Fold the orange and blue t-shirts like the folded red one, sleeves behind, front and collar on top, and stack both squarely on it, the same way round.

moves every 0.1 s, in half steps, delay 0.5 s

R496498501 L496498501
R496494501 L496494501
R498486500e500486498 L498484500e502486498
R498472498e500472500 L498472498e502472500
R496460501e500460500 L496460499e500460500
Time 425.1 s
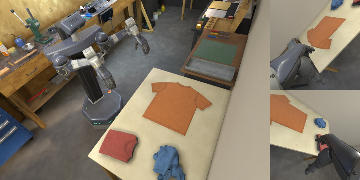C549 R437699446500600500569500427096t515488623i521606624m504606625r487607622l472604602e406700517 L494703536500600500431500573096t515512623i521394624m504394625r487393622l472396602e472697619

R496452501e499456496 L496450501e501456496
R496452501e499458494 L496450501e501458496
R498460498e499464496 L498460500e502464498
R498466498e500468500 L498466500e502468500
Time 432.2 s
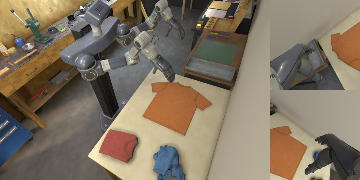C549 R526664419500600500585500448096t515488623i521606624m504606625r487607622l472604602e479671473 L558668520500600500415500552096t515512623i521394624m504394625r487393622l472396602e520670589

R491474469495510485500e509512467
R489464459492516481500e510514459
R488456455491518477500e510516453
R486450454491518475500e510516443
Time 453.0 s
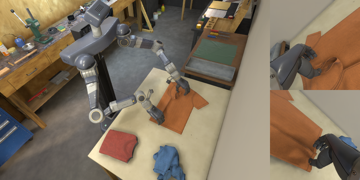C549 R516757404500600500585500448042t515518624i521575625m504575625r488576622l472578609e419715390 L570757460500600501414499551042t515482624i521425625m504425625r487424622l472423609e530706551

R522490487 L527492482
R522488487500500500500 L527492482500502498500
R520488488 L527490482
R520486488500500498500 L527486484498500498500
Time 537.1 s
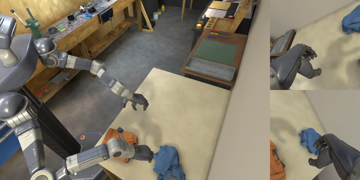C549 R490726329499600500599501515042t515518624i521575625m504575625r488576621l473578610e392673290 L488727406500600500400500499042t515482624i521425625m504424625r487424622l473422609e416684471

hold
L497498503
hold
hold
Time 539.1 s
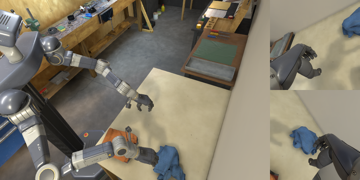C549 R496727325500600500600500495042t515518624i521575625m504575625r488576621l473578610e397673296 L497727404500600501400500505042t515482624i521425625m504424625r487424622l473422609e426683472

B546544438
B545542441
B542540445
B537537450
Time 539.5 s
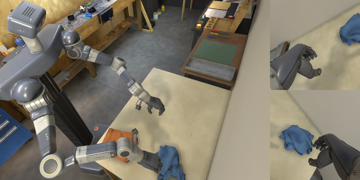C549 R500727317500600500598500479042t515518624i521575625m504575625r488576621l473578610e398673305 L515727395499600500402499521042t515482624i521425625m504424625r487424622l473422609e453683474

B532531457
B526525466
B519519475
B511512484
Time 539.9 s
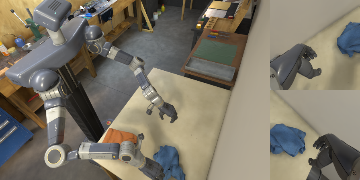C549 R503727308500600500592500461042t515518624i521575625m504575625r488576621l473578610e399673315 L531727381499600501408499539042t515482624i521425625m504424625r487424622l473422609e486683470

hold
hold
hold
hold
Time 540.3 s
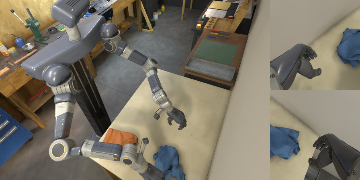C549 R503727301499600500587500450042t515518624i521575625m504575625r488576621l473578610e401673321 L541727371499600501414499550042t515482624i521425625m504424625r487424622l473422609e509683464

hold
hold
hold
hold
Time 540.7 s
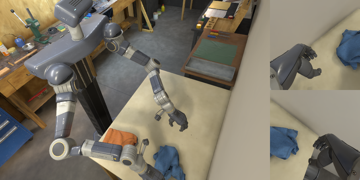C549 R503727300500600500586500448042t515518624i521575625m504575625r488576621l473578610e401673323 L541727369500600501415499552042t515482624i521425625m504424625r487424622l473422609e513683462

hold
hold
R513502514t500496500i500504500m500504500r500504500l500504500
R528506527
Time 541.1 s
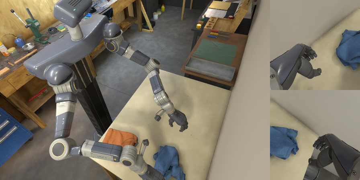C549 R503727300499600500586501448042t515518624i521575625m504575625r488576621l473578610e402673323 L542727369499600501415499552042t515482624i521425625m504424625r487424622l473422609e513683462

R536510533
R538514535
R536520535
R533526532
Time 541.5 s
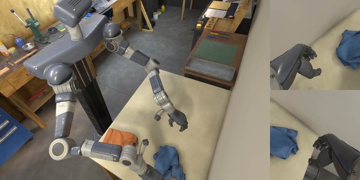C549 R503727300500600500585500448042t515518624i521575625m504575625r488576621l473578610e402673323 L541727369500600501415499552042t515482624i521425625m504424625r487424622l473422609e513683462

R526532525e533508511
R520534518e527508511
R515538513e521512512
R510544510e519516514
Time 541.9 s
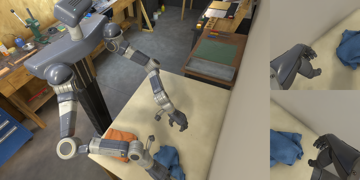C549 R511730307499600500586501448050t515514624i521579625m504579625r488579621l473582610e409675324 L542727369500600501415499552042t515482624i521425625m504424625r487424622l473422609e513683462

R506548509e514516515
R503548505
R503544503
R500536502
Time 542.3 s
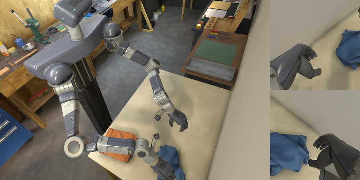C549 R517738312499600500586501448050t515514624i521579625m504579625r488580621l473582610e415677326 L541727369500600501415499552042t515482624i521425625m504424625r487424622l473422609e513683462

R501520504
hold
hold
hold
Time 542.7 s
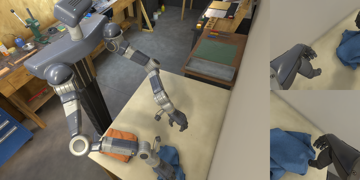C549 R519749313499600500586501448050t515514624i521579625m504579625r488580621l473582610e418681330 L541727369500600501415499552042t515482624i521425625m504424625r487424622l473422609e513683462

hold
hold
R498496500
hold
hold
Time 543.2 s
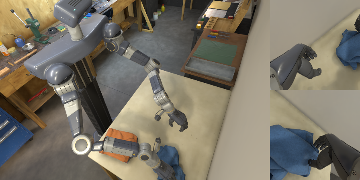C549 R519753313500600500586500448050t515514624i521579625m504579625r488580621l473582610e420683331 L541727369500600501415499552042t515482624i521425625m504424625r487424622l473422609e513683462

hold
Rt500506500i500495500m500495500r500495500l500497500
hold
Ri500495500m500495500r500495500
Rt500504500i500496500m500495500r500496500l500497500
Rt500504500i500496500m500495500r500496500
Ri500496500m500495500r500496500l500497500
Rt500504500i500496500m500495500r500496500l500497500
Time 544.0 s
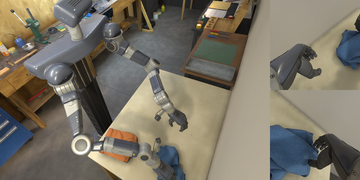C549 R519753313500600500586500448048t515515624i521578625m504578625r488579621l473581610e420683331 L541727369500600501415499552042t515482624i521425625m504424625r487424622l473422609e513683462

Rt500504500i500496500m500495500r500496500l500497500
Rt500504500i500496500m500495500r500496500l500497500
Rt500504500i500496500m500495500r500496500l500496500
Rt500504500i500496500m500495500r500496500l500496500
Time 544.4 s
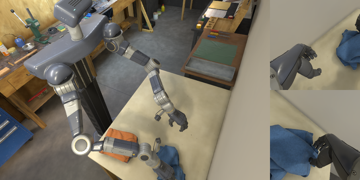C549 R519753313500600500586500448035t515522624i521572625m504571625r488572621l473577610e420683331 L541727369500600501415499552042t515482624i521425625m504424625r487424622l473422609e513683462

Rt500504500i500496500m500495500r500496500l500496500
Rt500504500i500495500m500495500r500496500l500495500
Rt499504500i500495500m500495500r500496500l500495500
Rt499505500i500495500m500495500r500496500l500494500
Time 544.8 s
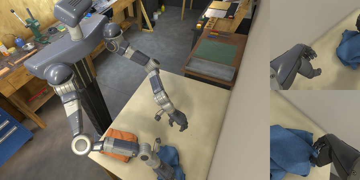C549 R519753313500600500586500448025t515526624i521567625m504565625r488567621l473574610e420683331 L541727369500600501415499552042t515482624i521425625m504424625r487424622l473422609e513683462

Rt500505500i500495500m500495500r500496500l500494499
Rt500505500i500495500m500495500r500496500l500494499
Rt500505500i500495500m500495500r500496500l500494500
Rt500506500i500494500m500494500r500496500
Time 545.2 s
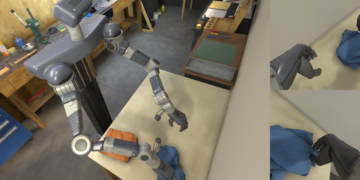C549 R519753313500600500586500448015t516530624i521562625m504559625r488563621l473568610e420683331 L541727369500600501415499552042t515482624i521425625m504424625r487424622l473422609e513683462

Rt500507499i500493499m500494499r500496500l500495500
Rt500505499i500492498m500494499r500495500l500494500
Rt501514496i499493497m500495497r500493500l500492500
Rt503530488i498486494m501491495
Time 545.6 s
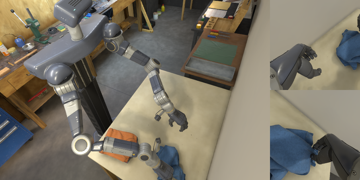C549 R519753313500600500586500448005t515535625i521557626m504554626r488558621l472561609e420683331 L541727369500600501415499552042t515482624i521425625m504424625r487424622l473422609e513683462

Rt505543478i497479490m501487492
Rt506545475i498476488m502485491
hold
Rm498484491
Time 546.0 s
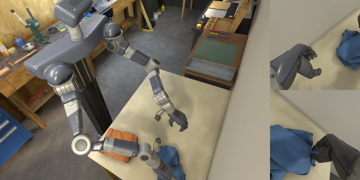C549 R519753313500600500586500448002t515534626i521553626m504551627r488553621l472555609e420683331 L541727369500600501415499552042t515482624i521425625m504424625r487424622l473422609e513683462

hold
hold
hold
hold
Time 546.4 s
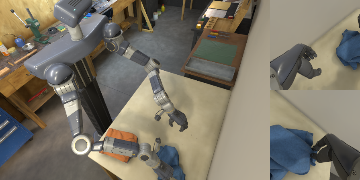C549 R519753313500600500586500448000t516537625i522552626m507553627r488547621l472549609e420683331 L541727369500600501415499552042t515482624i521425625m504424625r487424622l473422609e513683462

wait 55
R499486504500498498500 L505494513500502498500
R499472506499496496500 L509490525498504498500
R498462509497496497500 L513486530497506497500
R498460511497496497500 L513486532497506497500
R500458508499496496500e491484488 L514486536497506497500
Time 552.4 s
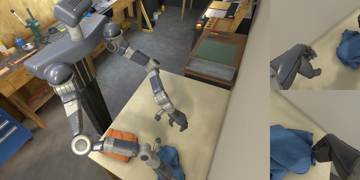C549 R519753313499600500586500448000t514539625i521553626m503551626r488547621l472549609e420683331 L541727369500600501415499552042t515482624i521425625m504424625r487424622l473422609e513683462

R500456508499494496500e493480485 L514486538497506497500
R498452511497494497500 L516484537497508497500
R499450513497492495500 L516482537495508497500
R499446513499492494500 L517482541495508495500e501500543
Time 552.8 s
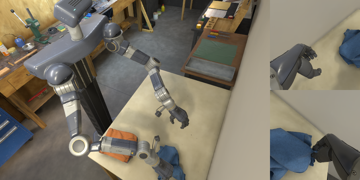C549 R519747314502600499587498450000t514539625i521553626m503551626r488547621l472549609e417682330 L544725374502600499416502555042t515482624i521425625m504424625r487424622l473422609e514684466

R499444513499494494500 L515482542497508495500
R501442514497492495500 L515480542497508495500
R499440516497492495500 L515478540495510495500
R499436516497492495500e495474487 L515478540495510495500
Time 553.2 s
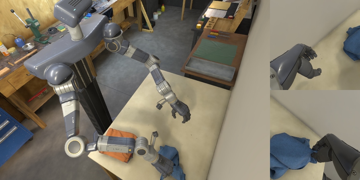C549 R519737315505600497589494454000t514539625i521553626m503551626r488547621l472549609e415679327 L548722381504600497420505559042t515482624i521425625m504424625r487424622l473422609e514686475

R499436516499492494500e495472485 L513478540497510495500
R500434518498490492500e493476487 L512478538495510495500
R500434520498488490500e494478489 L512476538495510495500
R498432521498488490500 L511474541495512495500
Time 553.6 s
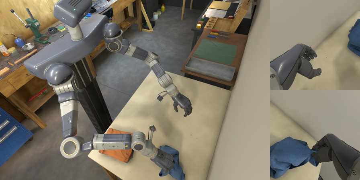C549 R520724318510599496591489460000t514539625i521553626m503551626r488547621l472549609e412676325 L552718390508599493424511564042t515482624i521425625m504424625r487424622l473422609e513686486

R499430523498488490500 L509474541493512495500
R499430525498488490500 L509474541493512495500
R499428525498486490500 L509474539493514495500
R499428525498486490500e500470490 L507474540493512495500e488488539
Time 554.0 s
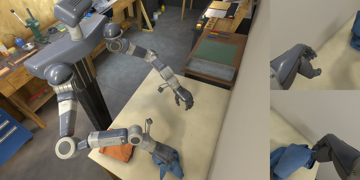C549 R520710322516599495593484467000t514539625i521553626m503551627r488547621l472549609e410671322 L555713398511599488430516569042t515482624i521425625m504424625r487424622l473422609e511687495

R499428525498488490500e500468490 L504474538493512495500
R498430527498488490500 L503476534493512495500
R498430527498486490500 L503476532493512495500
R497430525498486490500 L502474530495512495500
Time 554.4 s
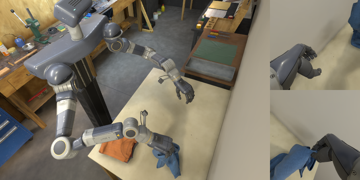C549 R521695326523597495594476476000t514539625i521553626m503551627r488547621l472549609e408666320 L558707407514598483437522575042t515482624i521425625m504424625r487424622l473422609e508687505

R497430525500488490500e505472495 L502474526495512495500
R497432523500488492500 L499476523493512495500
R494434522500488490500 L496478519493512495500
R494436522500486490500 L498480517493510495500
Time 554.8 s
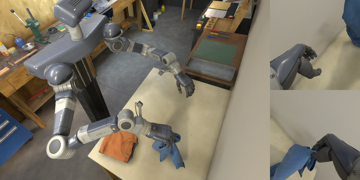C549 R521679332531595495594469485000t514539625i521553626m503551627r488547621l472549609e407660318 L559702414515596476446529579042t515482624i521425625m504424625r487424622l473422609e505685513

R494438522500486490500 L498480517493508495500
R493440522502488489500e502482498 L497480515493506497500
R492442520502488489500 L497480513493506497500
R492442518500488490500 L495482513493508497500
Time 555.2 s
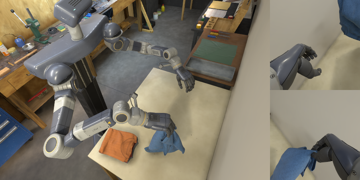C549 R521664337537593498593462495000t515539625i521553626m503551627r488547621l472549609e407655317 L560697420517594470454534582042t515482624i521425625m504424625r487424622l473422609e502684518

R492446518500488492500 L495482513493508497500
R492448518502488491500 L496484511493506497500e497496507
R491450516502490491500 L496486509494506499500
R491454516500490492500 L496486509496506499500
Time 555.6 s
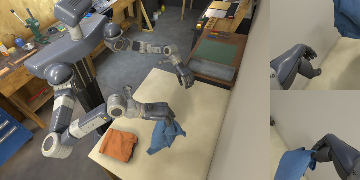C549 R520651342545589502589455503000t515540625i521553626m503551627r488547621l472549609e407651316 L559692423517592464460540583042t515482624i521425625m504424625r487424622l473422609e499685521

R493458514501490494500e508486500 L495486507495506497500
R493460514501492494500e508486500 L495486507495504497500
R491460514500492492500e506492501 L495488505496504499500
R490466512501492494500t506541477e506492501 L495490503496504499500
